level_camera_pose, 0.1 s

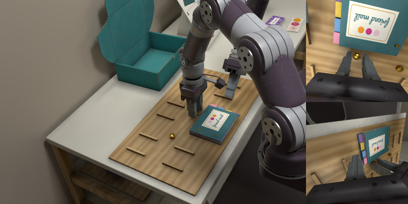R 173 811 995, -33 81 -48, -43 -58 -69, 0. L 50 834 950, 1 100 1, -54 1 -84, 31. Base. Camera 862, -7 63 77, 99 11 0
R543703499467581452457442431000 L513708488501600501446501416031 B500500500

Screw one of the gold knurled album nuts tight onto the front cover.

L513710488501600501446501416031
